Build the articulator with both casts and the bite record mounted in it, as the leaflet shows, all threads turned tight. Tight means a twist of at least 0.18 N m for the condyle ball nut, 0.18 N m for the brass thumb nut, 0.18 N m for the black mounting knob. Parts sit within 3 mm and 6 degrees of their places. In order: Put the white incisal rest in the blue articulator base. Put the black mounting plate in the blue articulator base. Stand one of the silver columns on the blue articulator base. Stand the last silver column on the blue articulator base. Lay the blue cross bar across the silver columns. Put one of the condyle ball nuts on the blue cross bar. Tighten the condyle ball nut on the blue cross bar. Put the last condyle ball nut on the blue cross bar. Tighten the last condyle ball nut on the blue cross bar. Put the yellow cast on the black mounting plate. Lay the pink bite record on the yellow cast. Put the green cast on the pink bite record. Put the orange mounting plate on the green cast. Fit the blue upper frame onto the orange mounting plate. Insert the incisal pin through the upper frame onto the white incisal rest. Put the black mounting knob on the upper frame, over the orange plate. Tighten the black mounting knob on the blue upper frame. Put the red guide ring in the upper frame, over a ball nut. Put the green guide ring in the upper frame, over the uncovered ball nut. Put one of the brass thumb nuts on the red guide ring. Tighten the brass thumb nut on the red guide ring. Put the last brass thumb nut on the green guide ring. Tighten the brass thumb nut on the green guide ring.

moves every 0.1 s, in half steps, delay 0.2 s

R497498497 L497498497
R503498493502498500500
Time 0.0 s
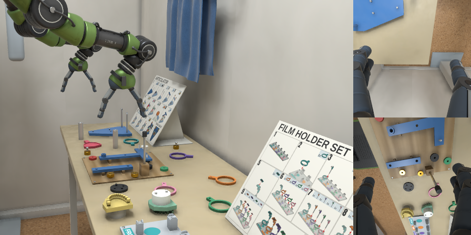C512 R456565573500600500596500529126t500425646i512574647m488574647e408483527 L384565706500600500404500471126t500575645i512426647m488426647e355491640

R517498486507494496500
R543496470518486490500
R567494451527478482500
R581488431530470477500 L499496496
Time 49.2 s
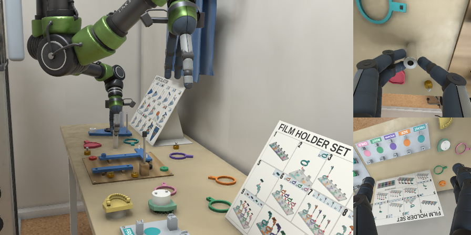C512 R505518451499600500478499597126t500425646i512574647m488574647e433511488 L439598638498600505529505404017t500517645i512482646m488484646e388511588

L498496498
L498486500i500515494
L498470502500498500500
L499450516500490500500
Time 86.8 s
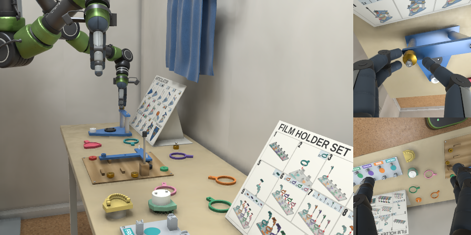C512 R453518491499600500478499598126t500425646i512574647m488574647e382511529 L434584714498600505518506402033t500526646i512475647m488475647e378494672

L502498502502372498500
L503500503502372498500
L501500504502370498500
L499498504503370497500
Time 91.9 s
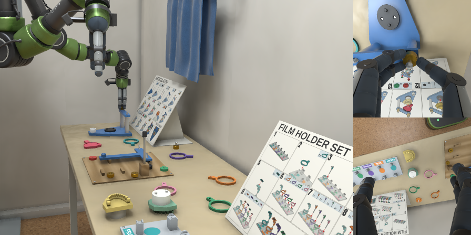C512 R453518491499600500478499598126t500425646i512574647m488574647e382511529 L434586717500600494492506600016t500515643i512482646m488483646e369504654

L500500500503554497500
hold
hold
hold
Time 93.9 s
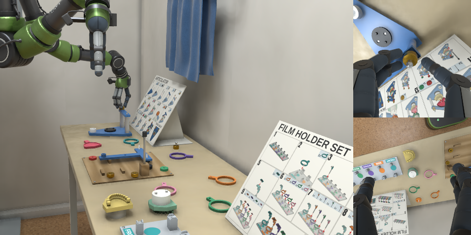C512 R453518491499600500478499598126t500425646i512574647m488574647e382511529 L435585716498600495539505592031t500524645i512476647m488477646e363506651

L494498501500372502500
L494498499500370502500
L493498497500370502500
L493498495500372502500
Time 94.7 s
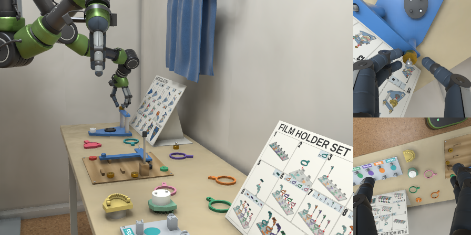C512 R453518491499600500478499598126t500425646i512574647m488574647e382511529 L433585716505600499410505542032t500525645i512476647m488476647e379498661

L496498493498370500500
L498496492498372500500
L501496494498372500500
L503496493498370498500
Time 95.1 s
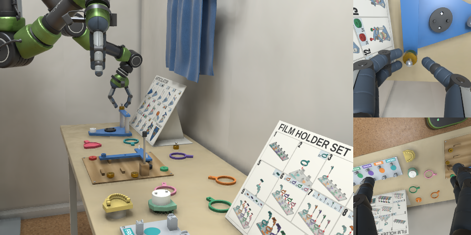C512 R453518491499600500478499598126t500425646i512574647m488574647e382511529 L433585715505600503407506464032t500525645i512476647m488476647e386490670

L503498493498370498500
L503498495498370498500
L503498497498372498500
L504498499500370498500
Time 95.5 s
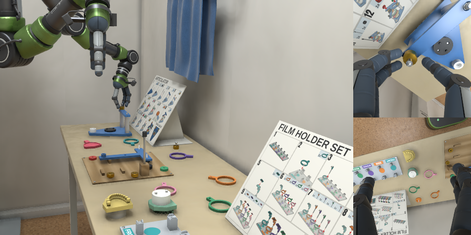C512 R453518491499600500478499598126t500425646i512574647m488574647e382511529 L434584714501600505461505408032t500525645i512476647m488476647e384489674

L504500499500370498500
L502500500502370498500
L504498501502372498500
L502498502502372498500
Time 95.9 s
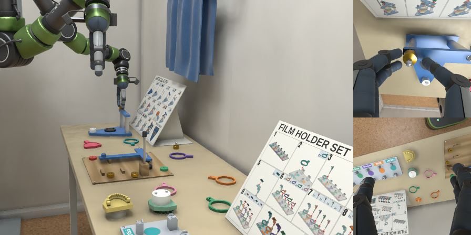C512 R453518491499600500478499598126t500425646i512574647m488574647e382511529 L435584715497600505539505408032t500525645i512476647m488476647e376496670

L503498503502370498500
L499500504502370498500
L499498506503370497500
L499500504503382497500
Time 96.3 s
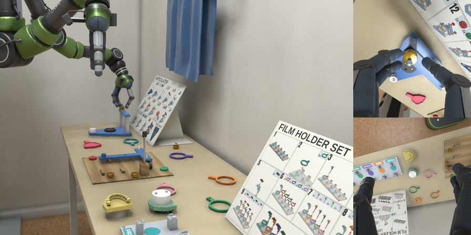C512 R453518491499600500478499598126t500425646i512574647m488574647e382511529 L435584715494600501593506464032t500525645i512476647m488476647e367503661

L498504502503400497500
L498506502503432497500
L498504500503464497500
hold
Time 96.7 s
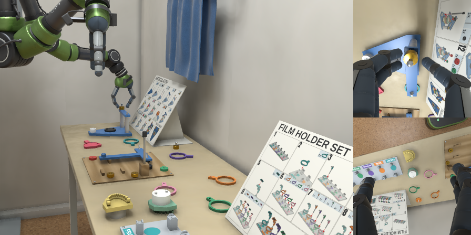C512 R453518491499600500478499598126t500425646i512574647m488574647e382511529 L435585716495600497595506532032t500525645i512476647m488476647e361506654

hold
hold
Lt500499500i500501500m500502500
Lt500495500i500505500m500506500
hold
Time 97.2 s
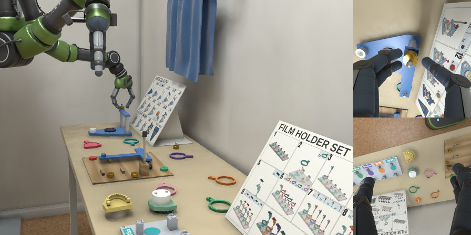C512 R453518491499600500478499598126t500425646i512574647m488574647e382511529 L435586716496600498591504541032t500525645i512476647m488476647e360507652

Lt500495500i500505500m500506500
Lt500499500i500501500m500502500
Lt500493498i500505499m500506498
Lt500487494i500511496m500511495
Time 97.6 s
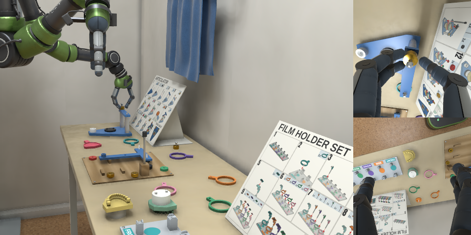C512 R453518491499600500478499598126t500425646i512574647m488574647e382511529 L435586716496600498591504541022t500520645i512480647m488481647e360507652

Lt500483493i500514495m500515494
Lt500489495i500510496m500511496
L500500500500526502500t500487495i500512496m500513496
L502502498500564502500t500486494m500514495
L502502498500600500500t500488496i500511497m500512496
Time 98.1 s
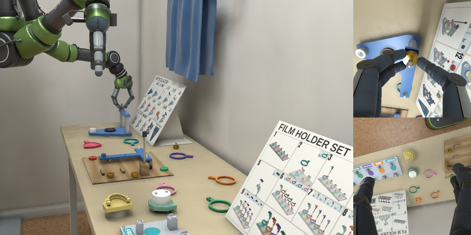C512 R453518491499600500478499598126t500425646i512574647m488574647e382511529 L435586716496600498591504541016t500516644i512482646m488483646e360507652

L501502496498620498500t500487495i500512496m500513496
L501502496498628498500t500486494i500513495m500514495
L499502494498632498500
L497502495498632498500t500487495m500514495
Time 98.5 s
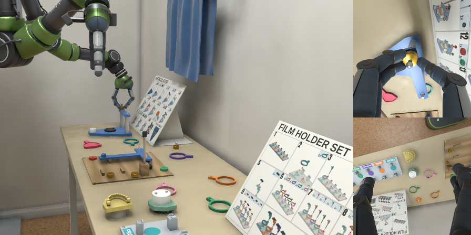C512 R453518491499600501478499598126t500425646i512574647m488574647e382511529 L435586715494600501599506492016t500516644i512482646m488483646e363505657

L497502495498632498500
L495502497498632500500
L495500497498632500500
L495500497498632500500
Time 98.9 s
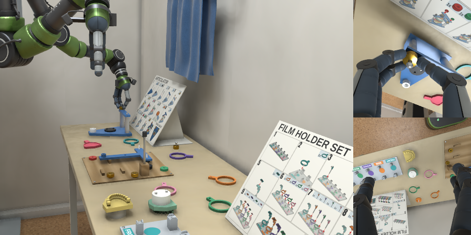C512 R453518491499600500478499598126t500425646i512574647m488574647e382511529 L435586715497600505563506422016t500516644i512482646m488483646e371499666

L493500497498632500500
L494500499498634502500
L494500499498634502500
L494500499498632502500
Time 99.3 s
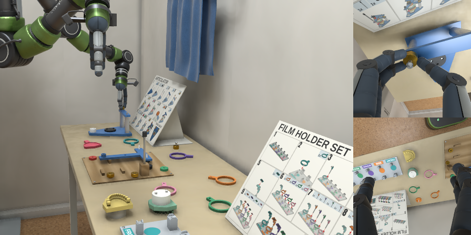C512 R453518491499600500478499598126t500425646i512574647m488574647e382511529 L434586715502600506487506401016t500516644i512483646m488483646e381491674

L494500501500632502500
L494500501500632502500
L494500501500632502500
L497502503500632502500
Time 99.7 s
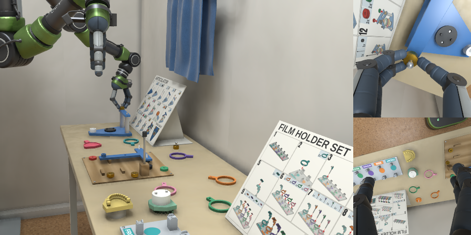C512 R453518491499600500478499598126t500425646i512574647m488574647e382511529 L433586715505600503419506442016t500517644i512483646m488484646e389486675

L497502503502632502500
L499500504502632502500
L499500504502632502500
L499502504502632502500
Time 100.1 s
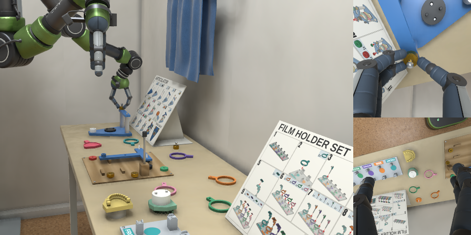C512 R453518491499600500478499598126t500425646i512574647m488574647e382511529 L433586716506600498402506519016t500517644i512483646m488484646e385492667

L501502504504634499500
L501502504502634500500
L502502502502632500500
L502502502502630498500
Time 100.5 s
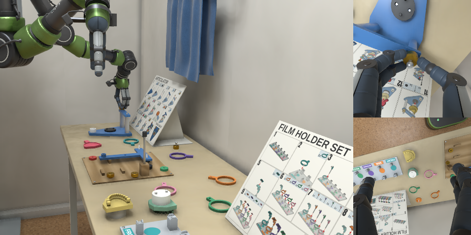C512 R453518491499600500478499598126t500425646i512574647m488574647e382511529 L434586716502600494446506584016t500516644i512483646m488484646e375501658

L502502500502626498500
L500500498503610497500
L500500500503572497500
hold
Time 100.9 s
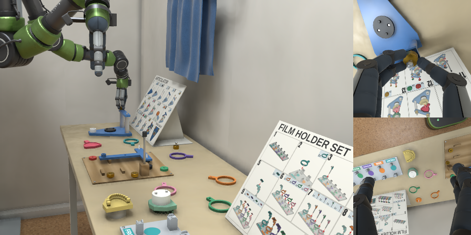C512 R453518491499600500478499598126t500425646i512574647m488574647e382511529 L434586716498600494523507597016t500516644i512483646m488484646e366505652

hold
hold
hold
Lt500491497i500508497m500508497
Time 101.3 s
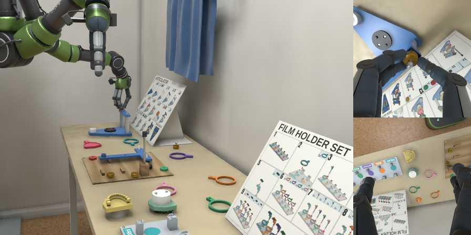C512 R453518491499600500478499598126t500425646i512574647m488574647e382511529 L435586716497600496552505585016t500516644i512483646m488484646e363506651

L498500500t500498499i500502499m500502499
Lt500501500i500499500m500499500
Lt500503500i500498500m500498500
Lt500504500i500497500m500497500
Lt500504500i500497500m500497500
Lt500502500i500497500m500497500
Lt500501500i500499500m500497500
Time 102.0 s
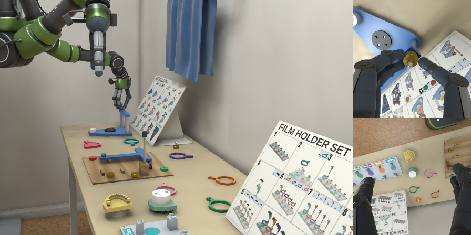C512 R453518491499600500478499598126t500425646i512574647m488574647e382511529 L435586716497600496552505585023t500520644i512479646m488480646e362507651

L498496500500492500500t500502501i500499500m500497500
L498492500500468500500t500503501i500499500
L498488502500440500500t500503501
L497490503500408500500i500499501
L495494503500386500500m500499500
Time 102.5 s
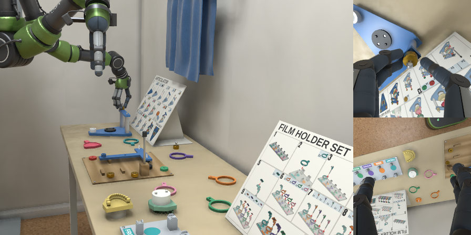C512 R453518491499600500478499598126t500425646i512574647m488574647e382511529 L435586716498600496547505588029t500523645i512477646m488477646e363506651

L492498502502374500500t500501500i500499500
L492498502502372502500
L494498499500372502500
L495496497500370502500
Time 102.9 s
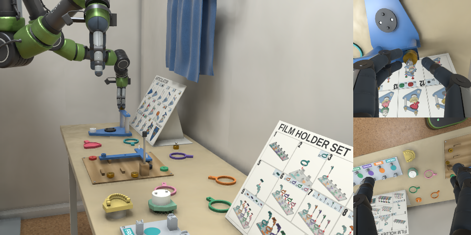C512 R453518491499600500478499598126t500425646i512574647m488574647e382511529 L434585717501600494485506599032t500525645i512476647m488476646e369504654

L495496495500370502500
L492498493498370502500
L494498493498372500500
L496498493498372500500
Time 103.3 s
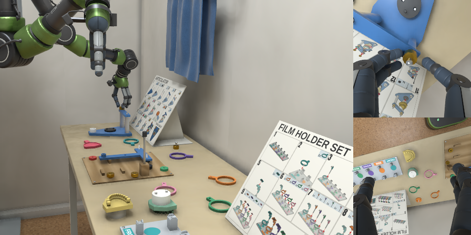C512 R453518491499600500478499598126t500425646i512574647m488574647e382511529 L433585717505600498418505558033t500525645i512476646m488475646e379498661

L496496493498372500500
L498496492498370500500
L498496492498370500500
L500498492498370498500
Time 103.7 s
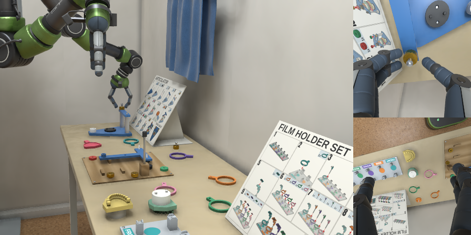C512 R453518491499600500478499598126t500425646i512574647m488574647e382511529 L433585716505600502402505482033t500525645i512476646m488475646e387490670

L503498493498370498500
L503498493498372498500
L503496497500372498500
L503498497500370498500
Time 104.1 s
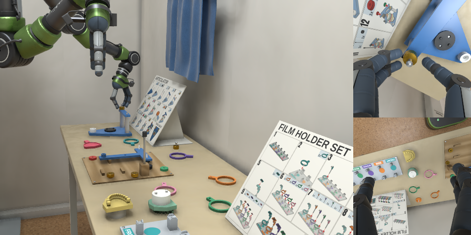C512 R453518491499600500478499598126t500425646i512574647m488574647e382511529 L434585715502600505445505417033t500525645i512476646m488475646e386488675

L504498499500370498500
L504498499500370498500
L504500501501372496500
L504500501502370498500
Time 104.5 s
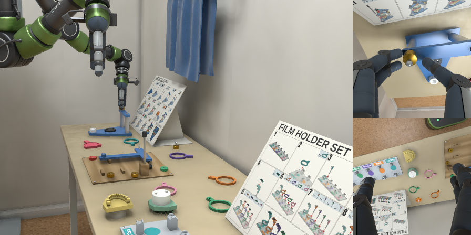C512 R453518491499600500478499598126t500425646i512574647m488574647e382511529 L434585715498600505522506403033t500525645i512476646m488475646e377495671

L503498503502370498500
L501498504502370498500
L499498504503372497500
L497500505503376497500
